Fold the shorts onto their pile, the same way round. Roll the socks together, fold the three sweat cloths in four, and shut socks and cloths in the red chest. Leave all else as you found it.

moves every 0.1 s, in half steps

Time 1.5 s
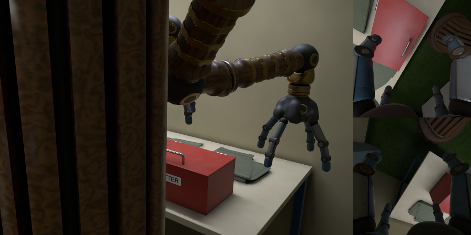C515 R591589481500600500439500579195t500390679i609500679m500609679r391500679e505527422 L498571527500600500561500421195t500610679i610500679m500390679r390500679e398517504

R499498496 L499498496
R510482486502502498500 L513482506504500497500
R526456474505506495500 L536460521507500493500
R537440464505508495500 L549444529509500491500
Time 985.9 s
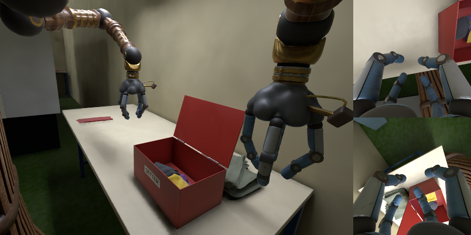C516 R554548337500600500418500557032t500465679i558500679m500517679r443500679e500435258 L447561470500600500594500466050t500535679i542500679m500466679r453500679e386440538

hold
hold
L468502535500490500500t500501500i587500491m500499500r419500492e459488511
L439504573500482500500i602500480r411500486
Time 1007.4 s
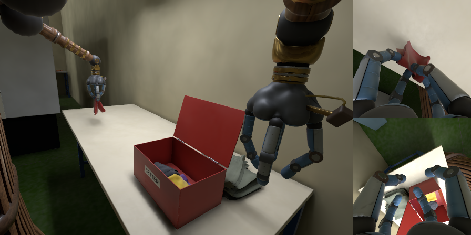C516 R554547338500600500418500557032t500465679i558500679m500517679r443500679e500435258 L345569600499600501588500548000t500508680i552500679m500488680r448500679e290450525

L544468444497508499500
L543468442497508499500
L542468443499510498500
L542468443499510498500
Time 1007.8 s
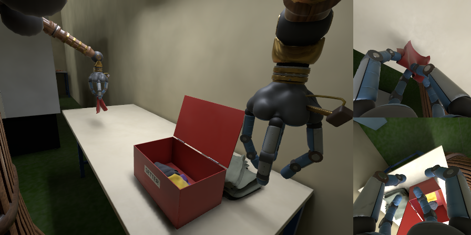C516 R554548338500600500418500557032t500465679i558500679m500517679r443500679e500435258 L355562588500600501591500542000t500508680i552500679m500488680r448500679e289442523

L544468444497510499500
L544468444498510501500
L546470443498510501500
L551478434499512498500
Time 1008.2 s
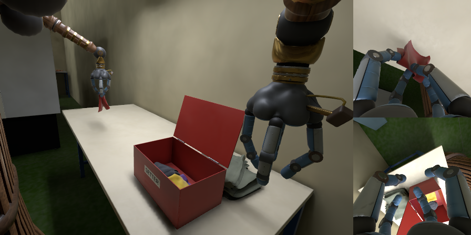C516 R554548338500600500418500557032t500465679i558500679m500517679r443500679e500435258 L365556576499600501594500535000t500508680i552500679m499488680r448500679e291435523

L558486426499514498500
L560490421497514499500e520492510
L560490421498514501500
L560490421498516501500
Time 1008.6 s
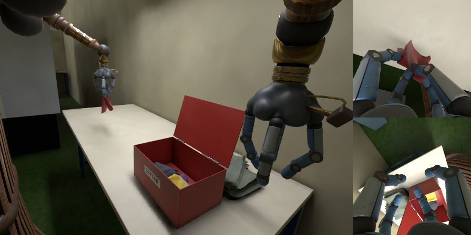C516 R554548338500600500418500557032t500465679i558500679m500517679r443500679e500435258 L379553559500600501597500524000t500508680i552500679m499488680r448500679e295431524

L561490423499516498500
L561492423499514498500e525516521
L560490421497514499500e523536525
L560490421497516499500e537524527
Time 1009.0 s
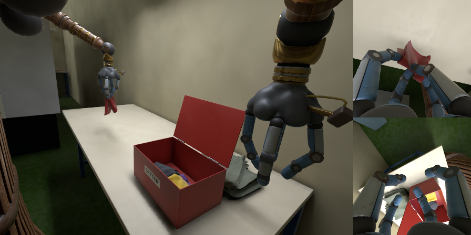C516 R554548337500600500418500557032t500465679i558500679m500517679r443500679e500435258 L393551542500600500599500513000t500508680i552500679m499488680r448500679e301433528

L559492424500516500500e553504528
L561492423500514500500e560502529
L563490422499514498500
L563490422497516499500
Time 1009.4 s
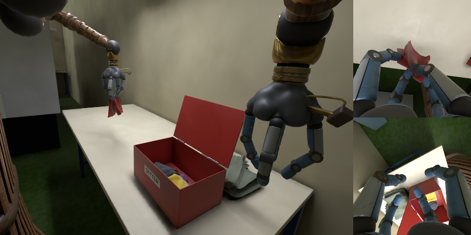C516 R554548338500600500418500557032t500465679i558500679m500517679r443500679e500435258 L407549525500600501600500501000t500508680i552500679m499488680r448500679e313433534

L560490421498516501500
L558490422500516500500
L559490424499514498500
L560492421497514499500
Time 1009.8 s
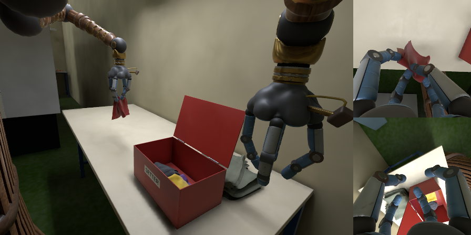C516 R554548337500600500418500557032t500465679i558500679m500517679r443500679e500435258 L421547508500600501599500490000t500508680i552500679m499488680r448500679e332433540

L561492423499516498500
L559490424499516498500
L559490424500516500500
L559490424500514500500
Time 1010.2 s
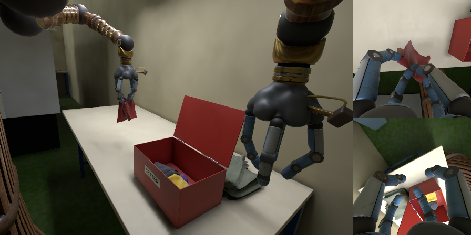C516 R554548337500600500418500557032t500465679i558500679m500517679r443500679e500435258 L435546490500600501597500478000t500508680i552500679m499488680r448500679e354435542

L559490424497514499500
L559490424497516499500
L557492424499516498500
L554496426499516498500
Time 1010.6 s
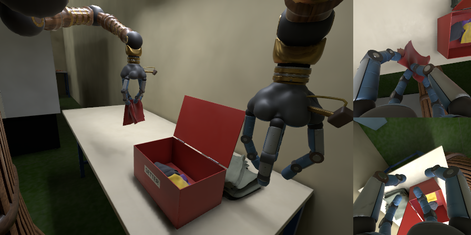C516 R554548337500600500418500557032t500465679i558500679m500517679r443500679e500435258 L449544473500600500594500467000t500508680i552500679m499488680r448500679e378436540

L554498431499516498500
L550498432499516498500
L550498432499516498500
L550498432500518500500
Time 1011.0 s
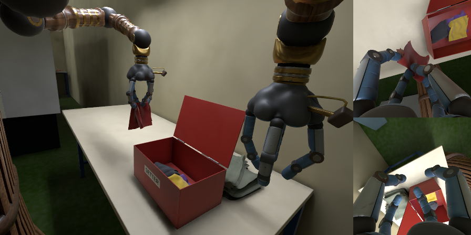C516 R554548337500600500418500557032t500465679i558500679m500517679r443500679e500435258 L461544458500600500589500455000t500508680i552500679m498488680r448500679e398439534

L551498434500518500500
L550498432499516498500
L550498432499516498500
L550498432499516498500
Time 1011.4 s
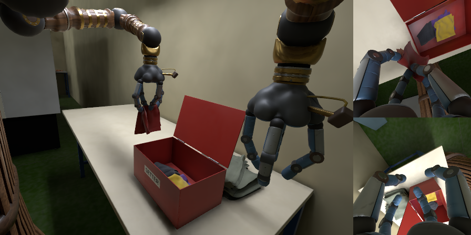C516 R554548337500600500418500557032t500465679i558500679m500517679r443500679e500435258 L473544443499600500583501444000t500508680i552500679m498488680r448500679e416441524

L550500432499516498500
L550500432499518498500
L550498432499518498500
L549498435499516498500
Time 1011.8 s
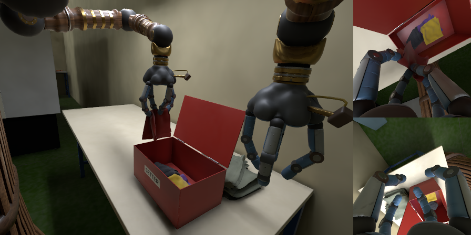C516 R554548337500600500418500557032t500465679i558500679m500517679r443500679e500435258 L485544428499600500575501433000t500508680i552500679m498488680r448500679e431444512

L549498435499516498500
L545500441499512498500
L540502448499508498500
L539502451499506498500
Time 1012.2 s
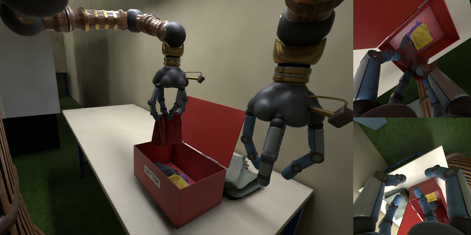C516 R554548337500600500418500557032t500465679i558500679m500517679r443500679e500435258 L496544414499600500568501427000t500508680i552500679m498488680r448500679e442447500

L539502451499506498500
L539502451501506497500
L539502451501506497500
L539502451499506498500
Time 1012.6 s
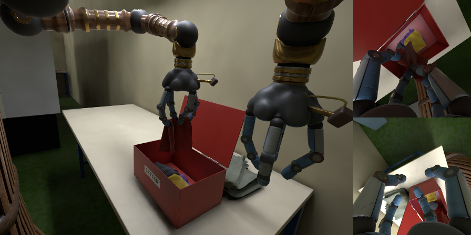C516 R554548337500600500418500557032t500465679i558500679m500517679r443500679e500435258 L506545403499600500564501424000t500508680i552500679m498488680r448500679e450450488

L539502451499506498500
L537502452499506498500
L536502450499506498500
L538502449499506498500
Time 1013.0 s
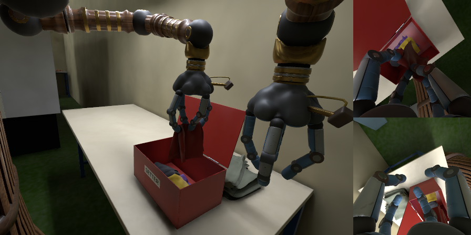C516 R554548337500600500418500557032t500465679i558500679m500517679r443500679e500435258 L515546392499600500561501421000t500508680i552500679m498488680r448500679e457453476

L536500454498506496500
L520500473
hold
L496498502501500497500
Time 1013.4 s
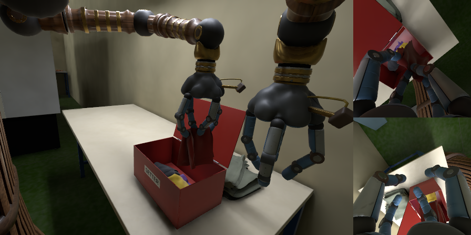C516 R554548337500600500418499557032t500465679i558500679m500517679r443500679e500435258 L520546386500600500559500419000t500508680i552500679m498488680r448500679e459455469

hold
hold
hold
hold
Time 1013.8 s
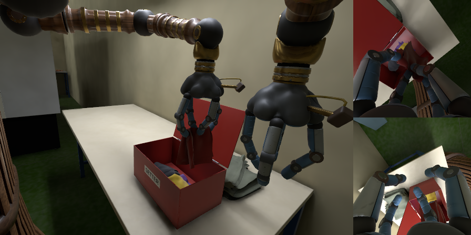C516 R554548337500600500418500557032t500465679i558500679m500517679r443500679e500435258 L520546386500600500559500419000t500508680i552500679m498488680r448500679e459455469

hold
hold
hold
hold
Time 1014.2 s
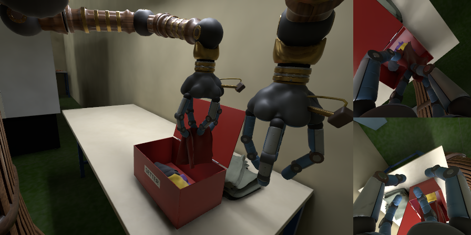C516 R554548337500600500418500557032t500465679i558500679m500517679r443500679e500435258 L520546386500600500559500419000t500508680i552500679m498488680r448500679e459455469

hold
hold
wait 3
L496518502496500497500
L495540503491500495500
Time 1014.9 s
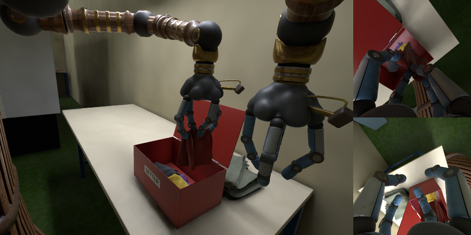C516 R554548337500600500418500557032t500465679i558500679m500517679r443500679e500435258 L520549386501600498559498419000t500508680i552500679m498488680r448500679e459456470

L495548504490500494500
L497546504489500492500
L496546502489500492500
L495546503489500492500
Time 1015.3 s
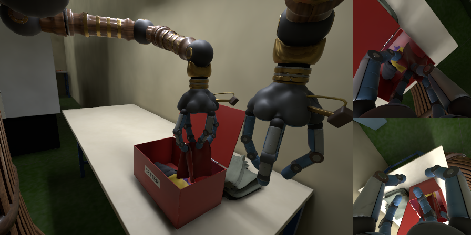C516 R554548337500600500418500557032t500465679i558500679m500517679r443500679e500435258 L521560386507599491558489420000t500508680i552500679m498488680r448500679e458463475

L497542499490500494500
L498540496493500494500
L500538496493500494500
L500538496493500494500
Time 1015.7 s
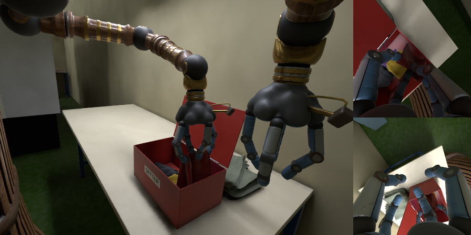C516 R554548337500600500418500557032t500465679i558500679m500517679r443500679e500435258 L521570385510598485558482420000t500508680i552500679m498488679r448500679e456469478

L502536495493500494500
L500538496493500494500
L500538496493500494500
L500536496493500494500
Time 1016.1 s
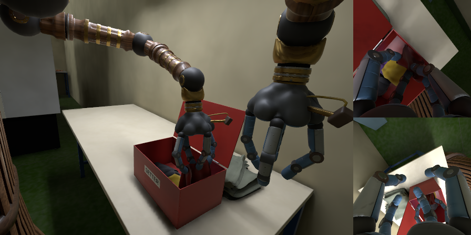C516 R554548337500600500418500557032t500465679i558500679m500517679r443500679e500435258 L522578384514597480557476421000t500508680i552500679m498488679r448500679e455476479

L497528499
L495522503
L494522505
L494520505499500498500
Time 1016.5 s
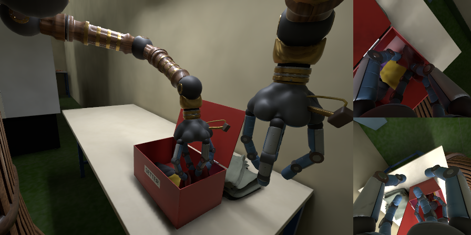C516 R554548337500600500418500557032t500465679i558500679m500517679r443500679e500435258 L522584384515597479557474422000t500508680i552500679m498488679r448500679e455480479

L488512512
L482506522
L479506525499500498500
L479506525
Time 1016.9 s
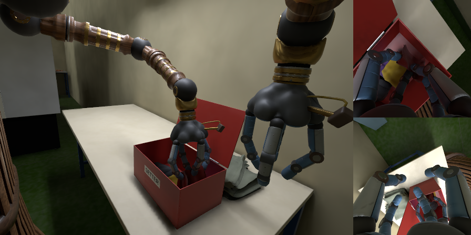C516 R554548337500600500418500557032t500465679i558500679m500517679r443500679e500435258 L519586389516596479556473422000t500508680i552500679m498488679r448500679e452481484

L480506523
L480504523498500501500
L481506525
L481506525
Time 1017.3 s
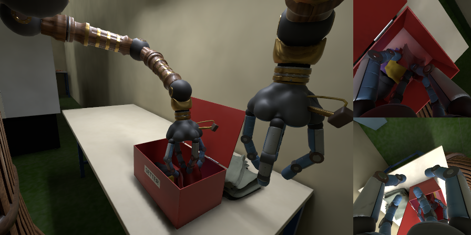C516 R554548337500600500418499557032t500465679i558500679m500517679r443500679e500435258 L515588394516596478556473422000t500508680i552500679m498488679r448500679e449481490

L480510523499500498500
L482514522
L483516519
L484516518
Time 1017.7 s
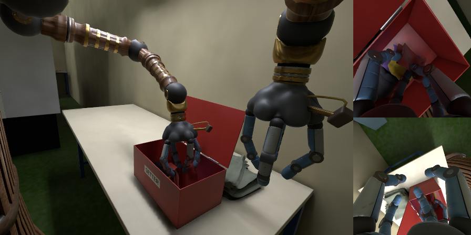C516 R554548337500600500418500557032t500465679i558500679m500517679r443500679e500435258 L511591398517596477556472422000t500508680i552500679m498488679r448500679e446483494

L484518518
L483516519497500499500
L483516519
L483516521
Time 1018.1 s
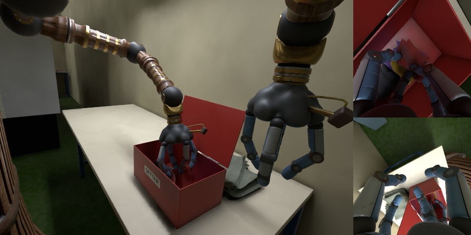C516 R554548337500600500418499557032t500465679i558500679m500517679r443500679e500435258 L508595403517596476556471423000t500508680i552500679m498488679r448500679e443485498

L486516518
L488516512
L488518512499500498500
L488518512
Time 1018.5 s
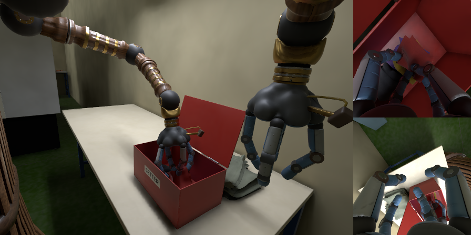C516 R554548337500600500418499557032t500465679i558500679m500517679r443500679e500435258 L506600406517595476556470423000t500508680i552500679m498488679r448500679e441487501

L488516512
L488514512
L488516512
L488518512499500498500
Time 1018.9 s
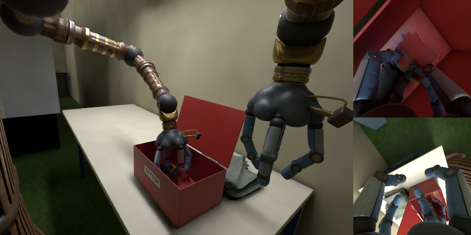C516 R554548337500600500418500557032t500465679i558500679m500517679r443500679e500435258 L504603408518595476556470423000t500508680i552500679m498489679r448500679e439490502

L486518513
L488516512
L493508508
hold
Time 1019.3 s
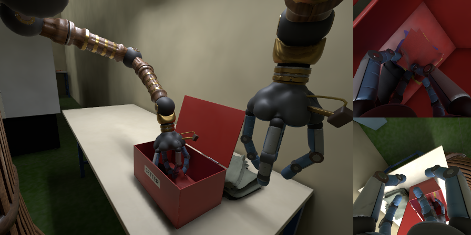C516 R554548337500600500418500557032t500465679i558500679m500517679r443500679e500435258 L503606411518595475556469423000t500508680i552500679m498489679r448500679e437492504

hold
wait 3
L496498502
hold
hold
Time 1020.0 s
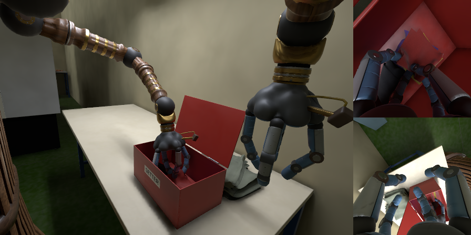C516 R554548337500600500418500557032t500465679i558500679m500517679r443500679e500435258 L503606411518595475556469423000t500508680i552500679m498489679r448500679e436492504

hold
Lt500507501m502495501
hold
hold
Lt500507500m501495501
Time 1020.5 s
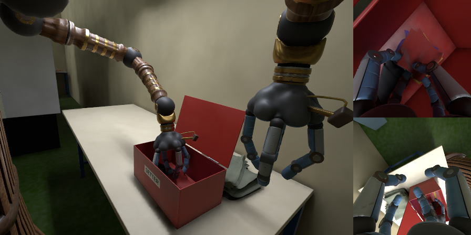C516 R554548337500600500418500557032t500465679i558500679m500517679r443500679e500435258 L503606411518595475556469423010t500514680i552500679m500484680r448500679e436492504

Lt500507500m501495501
Lt500507500m500495501
Lt500507499m500496500
Lt500507499
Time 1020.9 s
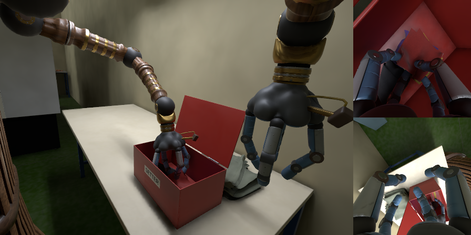C516 R554548337500600500418500557032t500465679i558500679m500517679r443500679e500435258 L503606411518595475556469423023t500523680i552500679m500480680r448500679e436492504

Lm500500499
Lm500501499
hold
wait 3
L495492503
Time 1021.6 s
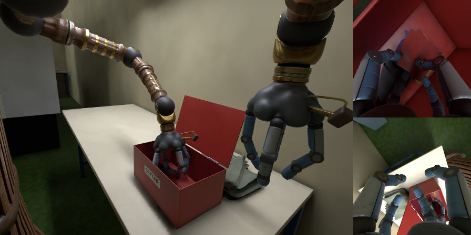C516 R554548337500600500418500557032t500465679i558500679m500517679r443500679e500435258 L503606411518595475556469423027t500527679i552500679m500480679r448500679e436492504

L494486505501500502500
L494482505
L494480505503500501500
L495472503504500503500
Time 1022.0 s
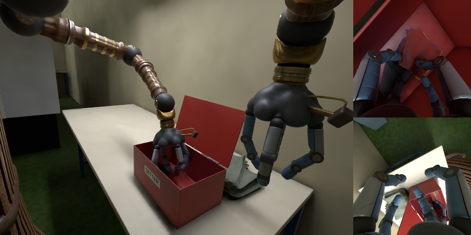C516 R554548337500600500418500557032t500465679i558500679m500517679r443500679e500435258 L502602412517596477556471422027t500527679i552500679m500480679r448500679e436489505

L496462500504500505500
L496456500506500504500
L495454503506500504500
L494446501507500506500
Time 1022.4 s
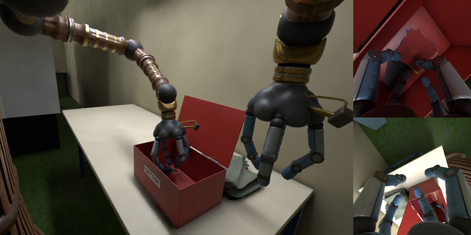C516 R554548337500600500418500557032t500465679i558500679m500517679r443500679e500435258 L501593412514597481557476421027t500527679i552500679m500480679r448500679e438482505

L494440501511500508500
L496436500511500508500
L496434500511502508500
L494434501513502509500
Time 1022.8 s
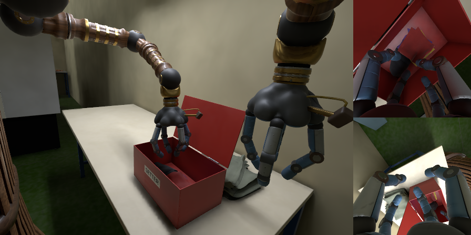C516 R554548337500600500418500557032t500465679i558500679m500517679r443500679e500435258 L500579413508599489558486420027t500527679i552500679m500480679r448500679e442471503

L494440501511500508500
L496462500507500506500
hold
hold
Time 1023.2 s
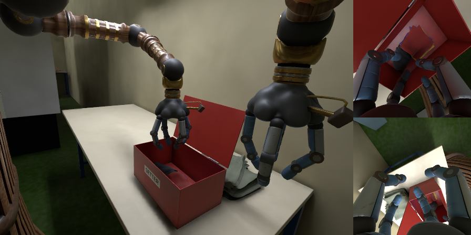C516 R554548337500600500418500557032t500465679i558500679m500517679r443500679e500435258 L500572413505600493558491419027t500527679i552500679m500480679r448500679e444464500

hold
R524494524500508500500t500503500i536500503m500507500r464500503 L480486523501486502500
R553492548500516500500t500508500i588500479r411500479e557512546 L461472545504474505500
R565490558499520498500t500502499m500504498r417500478e564510556 L458468557506472504500
